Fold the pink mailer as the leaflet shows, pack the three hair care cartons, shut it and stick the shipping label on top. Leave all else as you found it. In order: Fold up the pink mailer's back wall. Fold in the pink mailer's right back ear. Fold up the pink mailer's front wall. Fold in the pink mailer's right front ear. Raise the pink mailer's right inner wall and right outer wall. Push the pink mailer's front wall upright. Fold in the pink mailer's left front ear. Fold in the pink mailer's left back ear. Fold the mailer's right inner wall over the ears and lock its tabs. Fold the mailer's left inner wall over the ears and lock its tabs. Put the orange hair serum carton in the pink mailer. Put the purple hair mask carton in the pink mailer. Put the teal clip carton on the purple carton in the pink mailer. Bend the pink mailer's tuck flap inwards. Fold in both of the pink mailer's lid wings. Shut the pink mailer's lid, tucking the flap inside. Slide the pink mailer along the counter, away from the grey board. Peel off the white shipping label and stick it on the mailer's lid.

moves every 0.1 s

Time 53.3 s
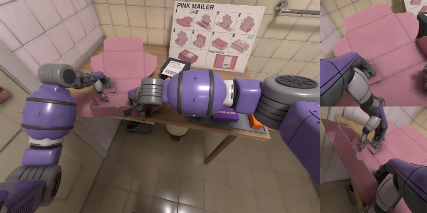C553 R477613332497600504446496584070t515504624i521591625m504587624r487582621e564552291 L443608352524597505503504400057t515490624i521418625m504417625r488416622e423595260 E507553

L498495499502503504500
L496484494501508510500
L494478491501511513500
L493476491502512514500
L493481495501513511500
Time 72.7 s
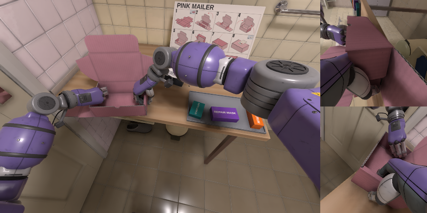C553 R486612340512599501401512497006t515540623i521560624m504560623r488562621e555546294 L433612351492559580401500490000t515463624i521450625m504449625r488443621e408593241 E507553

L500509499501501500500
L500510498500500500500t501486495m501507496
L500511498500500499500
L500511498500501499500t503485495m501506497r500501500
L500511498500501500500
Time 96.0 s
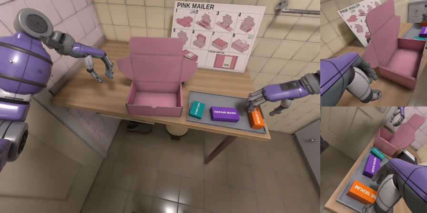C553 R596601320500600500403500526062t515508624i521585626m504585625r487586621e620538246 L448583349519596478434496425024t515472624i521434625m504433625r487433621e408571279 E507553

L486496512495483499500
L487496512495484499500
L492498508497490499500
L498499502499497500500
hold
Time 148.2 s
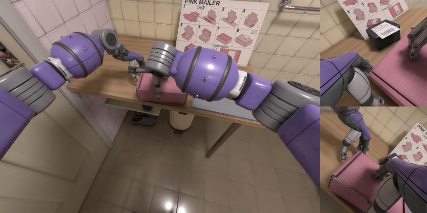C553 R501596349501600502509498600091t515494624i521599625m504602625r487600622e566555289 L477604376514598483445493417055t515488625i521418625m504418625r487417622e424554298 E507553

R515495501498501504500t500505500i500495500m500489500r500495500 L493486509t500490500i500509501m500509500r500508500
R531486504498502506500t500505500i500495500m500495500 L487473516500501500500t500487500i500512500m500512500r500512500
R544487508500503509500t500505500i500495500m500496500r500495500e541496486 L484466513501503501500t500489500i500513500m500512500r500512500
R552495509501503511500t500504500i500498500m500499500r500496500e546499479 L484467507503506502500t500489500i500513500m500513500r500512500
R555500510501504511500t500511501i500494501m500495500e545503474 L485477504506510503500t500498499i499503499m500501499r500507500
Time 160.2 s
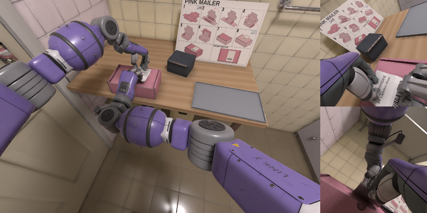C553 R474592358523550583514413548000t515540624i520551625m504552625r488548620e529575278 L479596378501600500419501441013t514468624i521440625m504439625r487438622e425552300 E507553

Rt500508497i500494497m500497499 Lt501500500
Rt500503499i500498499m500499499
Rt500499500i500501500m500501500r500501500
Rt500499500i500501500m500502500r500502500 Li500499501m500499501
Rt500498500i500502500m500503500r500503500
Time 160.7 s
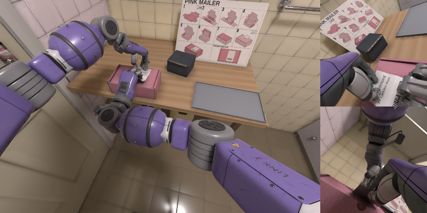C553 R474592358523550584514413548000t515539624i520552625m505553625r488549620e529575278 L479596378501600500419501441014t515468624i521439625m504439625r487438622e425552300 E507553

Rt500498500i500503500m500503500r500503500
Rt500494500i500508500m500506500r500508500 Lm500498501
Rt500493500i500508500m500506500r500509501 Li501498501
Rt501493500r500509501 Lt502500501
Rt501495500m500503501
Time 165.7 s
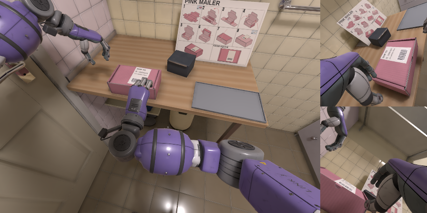C553 R485590335518556581512417555041t515519624i521574625m504575625r488575621e549586270 L438579371500600500419500441040t515481625i521425626m504426626r487426622e403544289 E507553

hold
hold
hold
hold
hold
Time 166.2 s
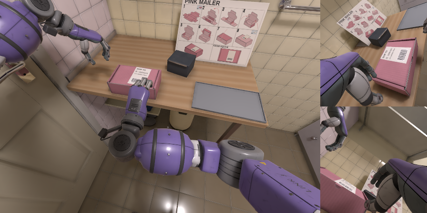C553 R485590334518556581512417555041t515519624i521574625m504575625r488575621e549586270 L438579371500600500419500441040t515481625i521425626m504426626r487426622e403544289 E507553

done
